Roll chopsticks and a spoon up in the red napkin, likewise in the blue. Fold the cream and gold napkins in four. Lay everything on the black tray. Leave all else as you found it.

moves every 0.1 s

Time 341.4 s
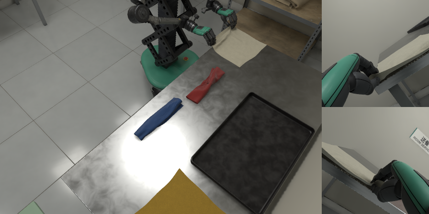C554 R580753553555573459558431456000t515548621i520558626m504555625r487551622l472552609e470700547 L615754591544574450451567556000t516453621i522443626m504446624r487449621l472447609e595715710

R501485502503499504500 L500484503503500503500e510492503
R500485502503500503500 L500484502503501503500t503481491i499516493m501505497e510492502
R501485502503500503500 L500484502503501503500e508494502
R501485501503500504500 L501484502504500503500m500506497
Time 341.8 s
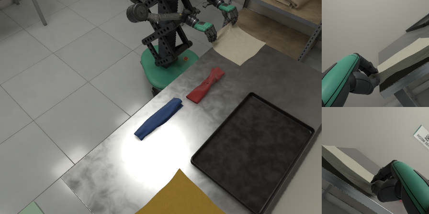C554 R581747554551577462562436454000t515548621i520558626m504555625r487551622l472552609e469697545 L615748592541579453448562559000t516452621i521443626m504446624r487450621l472448609e599712712

R501484501503500504500 L501483501504500503500i499517493m500506497
R501483501503500504500 L501482501504500503500
R501483501503500504500 L500483502504500503500
R501484502503500505500 L501482502504500503500
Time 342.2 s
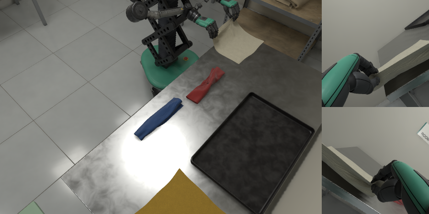C554 R581740554546582466566443451000t515548621i520558626m504555625r487551622l472552609e469694543 L615741592537583458445556562000t516452621i521443626m504446624r487450621l472448609e602709712

R502483501503500505500 L501482502504500504500
R502482501504499505500 L501482501504500504500
R502482501504500505500e505489492 L501482501505500504500
R501481501503500505500 L501482501505501504500
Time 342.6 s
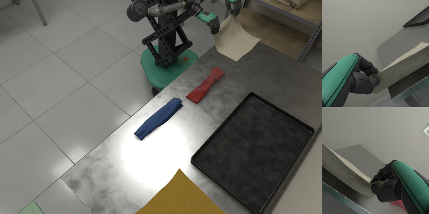C554 R581733555540587471570451448000t515548621i520558626m504555625r487551622l472552609e470691541 L616733593532588464442548565000t516452621i521443626m504446625r487450621l472448609e606707710

R502481501503500505500 L501481501505501504500
R502482501504500505500 L501481501505500504500e511494492
R501487501503500503500 L500487501503500503500
hold
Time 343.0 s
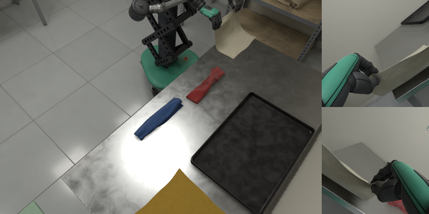C554 R582726556534591475573458446000t515548621i520558626m504555625r487551622l472552609e472688539 L616726594527591469439541568000t516452621i521443626m504446625r487450621l472448609e610705708

hold
hold
hold
hold
R499496498501500502500 L500496498502500502500
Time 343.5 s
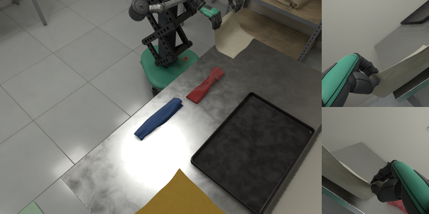C554 R582726556534591475573458446000t515548621i520558626m504555625r487551622l472552609e472688539 L616726594526592470439540569000t516452621i521443626m504446624r487450621l472448609e610705708

R499492496503500504500 L498492496504500503500
R498490495504500505500 L498490495505500504500
R498490495504500505500 L498491495505500504500
R498490495503500505500 L498491495504500504500
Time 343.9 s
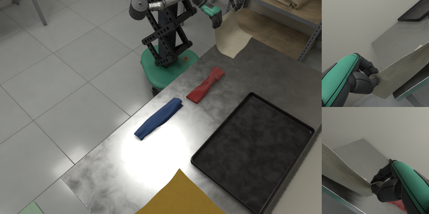C554 R581722553527594480575466444000t515548621i520557626m504555625r487551622l472552609e472684537 L615722592521595476437532571000t515452621i521443626m504446624r487450621l472448609e611706702

R498490496503500505500 L498491496504500504500
R498490496503500505500 L498491496505500504500
R498490496503500504500 L498491496504500503500
R498494497 L499494497502501502500
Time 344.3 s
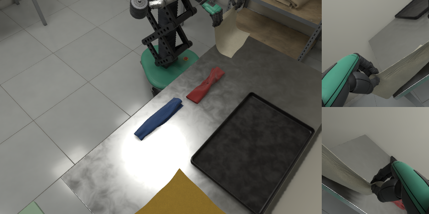C554 R580718552521596484577474442000t515548621i520557626m504555625r487551622l472552609e473681536 L614718590516597482435524572000t515451621i521443626m504446624r487450621l472448609e613706695

R499498499501500501500
Ll500501500
hold
hold
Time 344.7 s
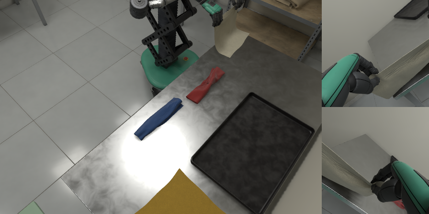C554 R579718552521597485577474442000t515548621i520558626m504555625r487551622l472552609e473681535 L614718590516597482436524573000t515451621i521443626m504446624r487450621l472448609e613706695

hold
hold
hold
hold
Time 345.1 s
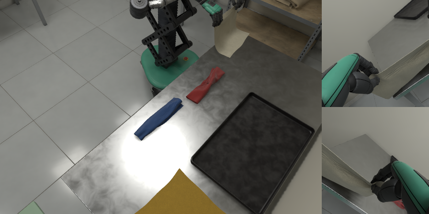C554 R579718552521597485577474442000t515548621i520558626m504555625r487551622l472552609e473681535 L614718590516597482436524573000t515451621i521443626m504447624r487450621l472449609e613706695

R500499500
hold
hold
hold
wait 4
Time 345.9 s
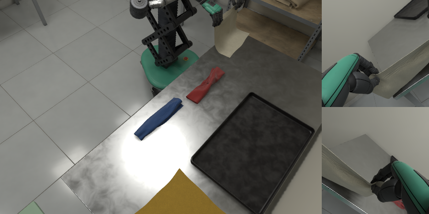C554 R580718552521597485577474442000t515548621i520558626m504555625r487551622l472552609e473681535 L614718590516597482436524573000t515451621i521443626m504447624r487450621l472449609e613706695

hold
hold
hold
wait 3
R500501500
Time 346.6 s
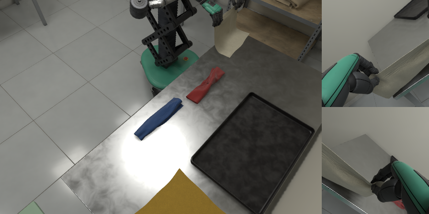C554 R580718552521597485577474442000t515548621i520558626m504555625r487551622l472552609e473681535 L614718590516597482436524573000t515451621i522443626m504447624r487450621l472449609e613706695

R502504498501500501500 L500503500501500501500
R505508495502500502500 L501507498502500502500
R506509493502500503500 L503509497503500502500
R507510493502500503500 L504510496503500502500
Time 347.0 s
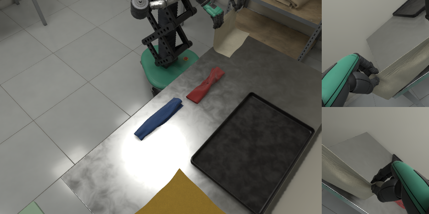C554 R581721550518597487578478442000t515548621i520558626m504555625r487551622l472552609e474682535 L615721590513598485435520574000t515451621i522443626m504447624r487450621l472449609e613707694

R508510493502500503500 L505509495503500502500
R508510492503500504500 L506509494503500503500
R509510491503500504500 L506509493504500504500
R510510491503500504500 L508510492504500504500
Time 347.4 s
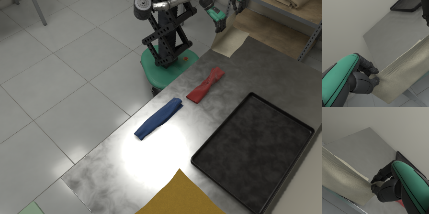C554 R585725547512599491579485441000t515548621i520557626m504555625r487551622l472552609e478683535 L617725587509599490435514574000t515451621i522443626m504447624r487450621l472449609e613707690

R511509490503500504500 L510510491504500503500
R511509489504500505500 L511510490505500504500
R511510489504500505500e514499498 L511510490505500504500
R511511490504500505500 L512510490505500504500
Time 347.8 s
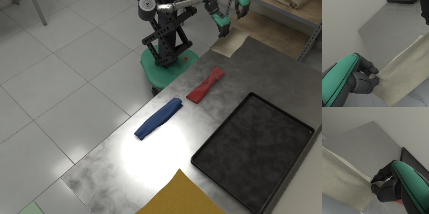C554 R589730543505600496580494440000t515548621i520557626m504555625r487551622l472552609e484684535 L621730583503600497434504575000t515451621i522443626m504447624r487450621l472449609e613707685

R511511490504500505500 L511512491505500504500r500501500
R510511490503500505500 L510512490504500504500
R510512491503500505500 L510513491504500504500
R509513492504500505500 L510513491504500504500
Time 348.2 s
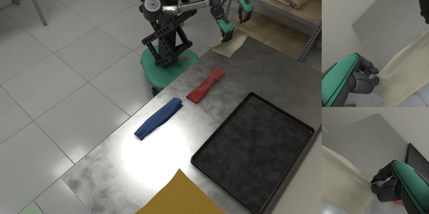C554 R593735539497600502580503440000t515548621i520557626m504555625r487551622l472552609e490685536 L626735579497600504434495575000t515451621i522443626m504447624r487451621l472449609e614707679

R508513492504500504500 L510513492505500504500
R508512492503500504500 L508513492505500504500
R508512493503500504500 L508513493504500503500
R507512494503500504500 L507512494504500503500
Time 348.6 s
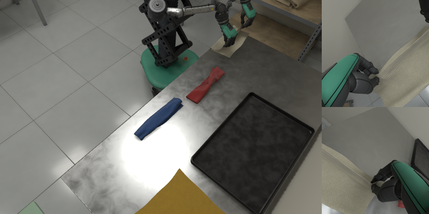C554 R597741536490599508580512441000t515548621i520557626m504555625r487551622l472552609e496686537 L629741576491599511434486574000t515451621i522443626m504447624r487451621l472449609e613706673

R506511494503500504500 L507511495504500503500
R505510495503500504500 L506511495503500503500
R504510495502500504500 L506510495503500503500
R504510496502500503500 L505509496502500502500
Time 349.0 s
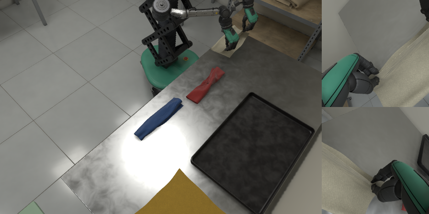C554 R599746534484598512579520442000t515548621i520558626m504555625r487551622l472552609e502687538 L632746574486598516435478573000t515451621i522443626m504446624r487451621l472449609e613705668

R504509496 L504509497502500501500
R503509497501500501500 L503509497501500501500
R502508497 L503508497501500501500
R503507498500500501500 L503506498
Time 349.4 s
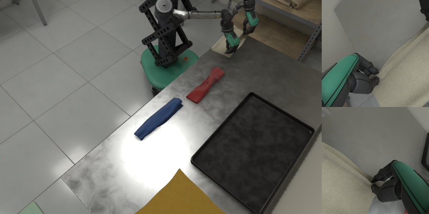C554 R600750532482597514578522442000t515548621i520558626m504555625r487551622l472552609e504688539 L633750573484597519436475573000t515451621i522443626m504446624r487451621l472449609e612705666

R502504498 L502503499
hold
L500500500
hold
R499499500 L499498500
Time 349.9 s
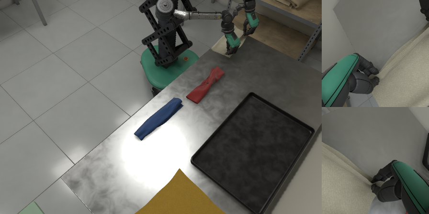C554 R601751532482597513578523442000t515548621i520558626m504555625r487551622l472552609e505688540 L634751573484597519436475573000t515451621i522443626m504446624r487451621l472449609e612705665

R498493502499500498500 L498491502499500499500e504497505
R496485503498500497500 L497484504497500498500
R494481505497500497500 L496480506496500497500
R493481506497500496500 L493480507496500497500
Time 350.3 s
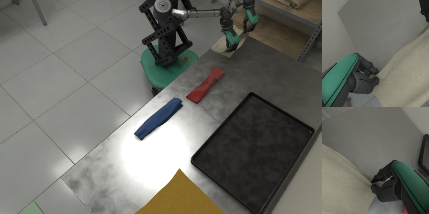C554 R600746533485598511579518441000t515548621i520558626m504555625r487551622l472552609e502687538 L633745574487598515435480574000t515451621i522443626m504446624r487451621l472449609e614705668

R490480509497500495500e483493493 L490478510496500496500
R487478511496500495500 L487476513496500496500
R484479513496500495500 L484477516495500496500
R482482515496500495500 L482480518495500496500
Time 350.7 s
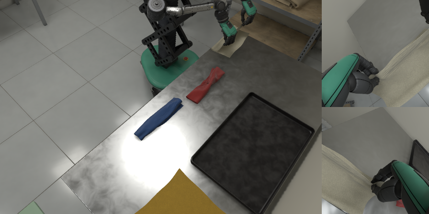C554 R595737537493600505580509441000t515548621i520557626m504555625r487551622l472552609e493685536 L628736578493599508434489575000t515451621i522443626m504447624r487451621l472449609e615705676

R481485516496500495500 L480485519495500495500
R481488515496500494500 L480489518495499495500
R482492515496500494500 L481492517495499495500
R483493514496500495500 L482493517495500496500
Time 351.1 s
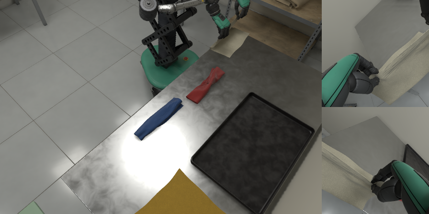C554 R587731544502600499580497441000t515548621i520557626m504555624r487551622l472552609e483684535 L619730585501600500433501575000t515451621i522443626m504447624r487451621l472449609e613707685

R485495512497500496500 L484495515496500497500
R488497509498500497500m500494497 L488497511498500498500
R492501505 L492501507499500499500
R495504502 L495504504
